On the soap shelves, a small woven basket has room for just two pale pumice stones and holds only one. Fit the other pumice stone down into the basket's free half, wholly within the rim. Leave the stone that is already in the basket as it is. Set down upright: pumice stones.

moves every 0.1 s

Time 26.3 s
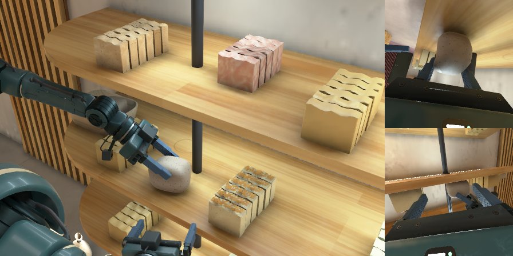C533 R487670412523519595403512521110e507620305 L488661446575563481523502597061e375609476

L493492501500497498500
L489486501500496496500
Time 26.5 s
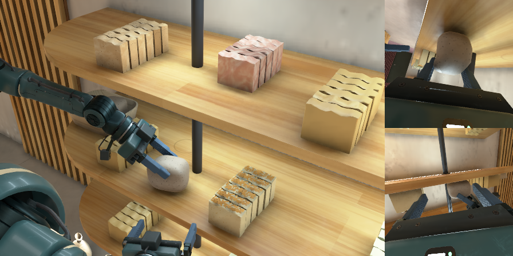C533 R487670412523519595403511521110e507620305 L487659447576563483521502598060e374609477

L486483501500495496500
L484485502500494496500
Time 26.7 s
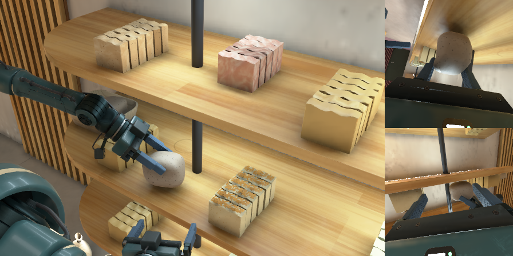C533 R487670412523519595403511521110e507620305 L484657447578561485518501598060e370609478

L485489503500494496500
L491494502
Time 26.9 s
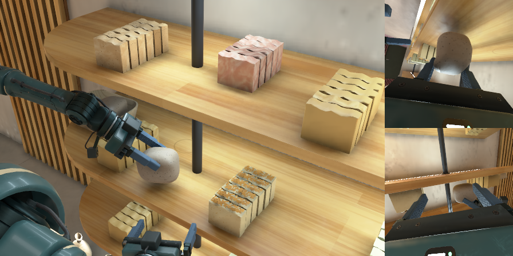C533 R487670412523519595403511521110e507620305 L480653447581558489513501599060e366610479

hold
hold
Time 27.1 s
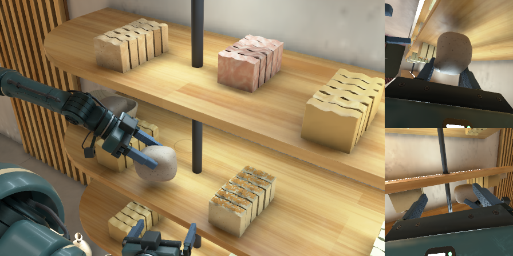C533 R487670412523519595403512521110e507620305 L479653447581558490512501599060e365610479

hold
hold
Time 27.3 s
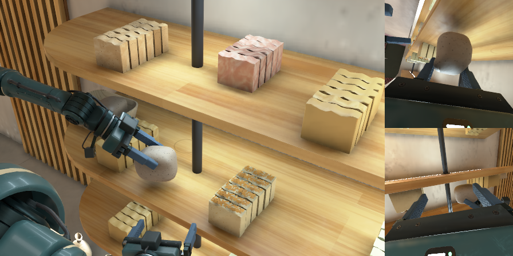C533 R487670412523519595403511521110e507620305 L479653447581558490512501599060e365610479

L491495503501495499500
L481489507501491498500
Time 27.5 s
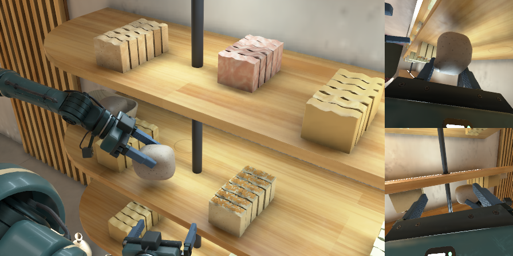C533 R487670412523519595403511521110e507620305 L478652448581558492510500600060e364611480

L471479513502487498500
L466471519502485500500
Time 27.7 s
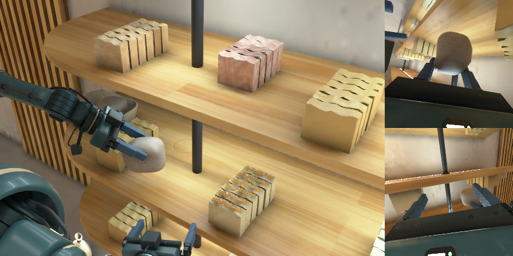C533 R487670412523519595403511521110e507620305 L472648450583556500500499600060e358612481

L462471525501485502500e467483506
L460477529500486503500e465482504
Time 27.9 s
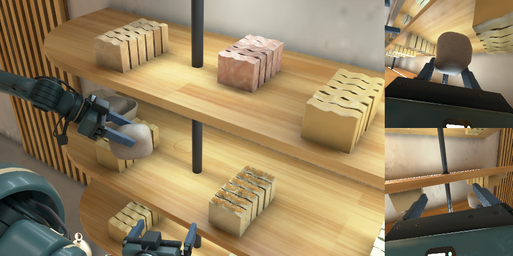C533 R487670412523519595403511521110e507620305 L464642455581557510489498599060e351609482

L459486534499486502500e460487502
L458494537499487502500
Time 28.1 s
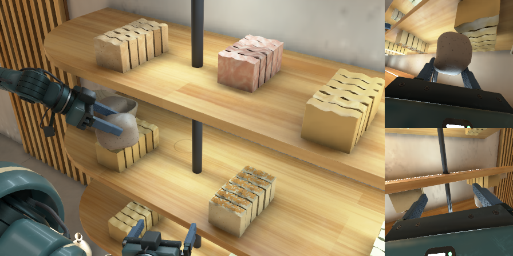C533 R487670412523519595403511521110e507620305 L455638462579559518479498598060e343606482

L458499540499488502500
L461500541500488502500
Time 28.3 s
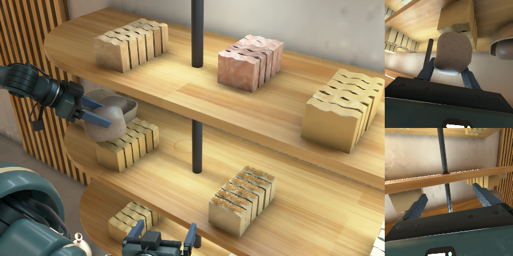C533 R487670412523519595403511521110e507620305 L444638472575560526468499595060e333605481

L463501543500487502500
L465501545499487501500e465496491
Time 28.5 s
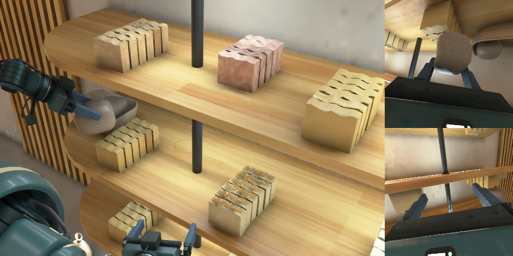C533 R487670412523519595403511521110e507620305 L436638482572561533459498591060e325605479

L467501547499487501500e468494491
L468499548500486501500
